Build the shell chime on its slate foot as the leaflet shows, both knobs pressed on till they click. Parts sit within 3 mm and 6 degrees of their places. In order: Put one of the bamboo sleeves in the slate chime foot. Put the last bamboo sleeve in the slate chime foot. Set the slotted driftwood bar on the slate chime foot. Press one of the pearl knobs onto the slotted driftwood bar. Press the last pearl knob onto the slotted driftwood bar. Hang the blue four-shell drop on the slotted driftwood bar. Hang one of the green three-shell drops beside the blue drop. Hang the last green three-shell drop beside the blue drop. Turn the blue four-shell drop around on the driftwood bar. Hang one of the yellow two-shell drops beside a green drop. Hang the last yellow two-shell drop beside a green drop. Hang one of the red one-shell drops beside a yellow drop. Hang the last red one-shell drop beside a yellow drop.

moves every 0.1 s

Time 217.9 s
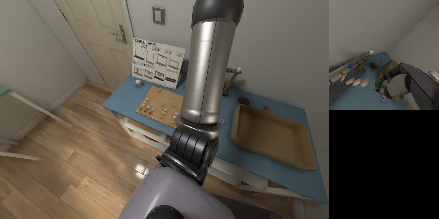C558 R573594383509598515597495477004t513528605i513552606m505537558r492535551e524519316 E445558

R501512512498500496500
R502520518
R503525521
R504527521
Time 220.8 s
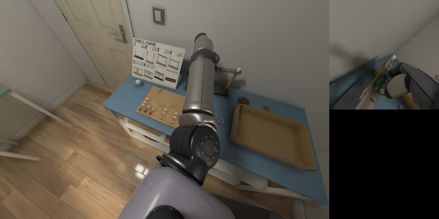C558 R579614410511598514598492479004t512528605i513552606m505537558r492535551e533558335 E445558

Rt501503499i500497499
Rt499500500i500499500
Rt500498500i500502500
Rt500497500i500503500
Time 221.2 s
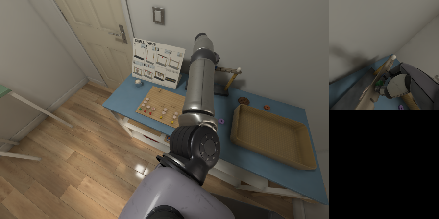C558 R579614410511598514598492479006t512527605i513553606m505537558r492535551e533558335 E445558

Rt500496500i500504500
Rt500496500i500504500
Ri500502500m500500502r500500502
Rr500499503
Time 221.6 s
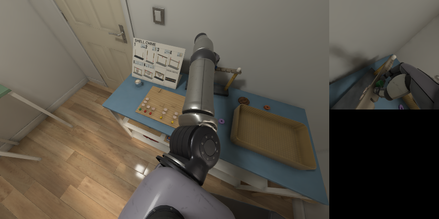C558 R579615410511598514598492479012t512522605i513557606m505537558r492535552e533558335 E445558

Rr500499503
Rm500500502
R499494498r500500501
R499487497m500500502
